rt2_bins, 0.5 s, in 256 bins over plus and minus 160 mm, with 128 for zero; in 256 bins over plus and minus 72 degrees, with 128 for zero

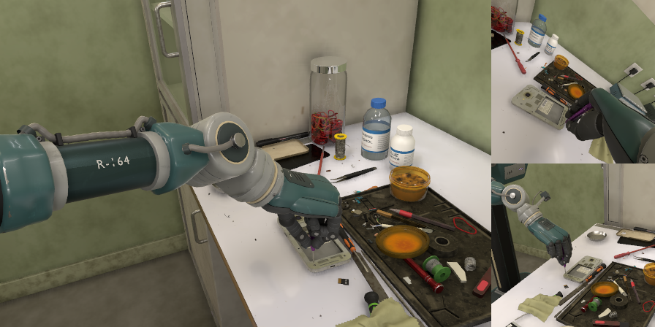R 610 -344 63, 12 4 -99, 99 -4 12, 0, tips 15 40 124, 25 56 126, 6 51 124, -10 41 61, -21 40 55. Camera 398 -757 447, 26 83 -49, 94 -33 -8

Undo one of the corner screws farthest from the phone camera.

0 129 131 128 129 127 47 255 128 128 128 128 128 128 128 128 128 128 128 128 128 128 128
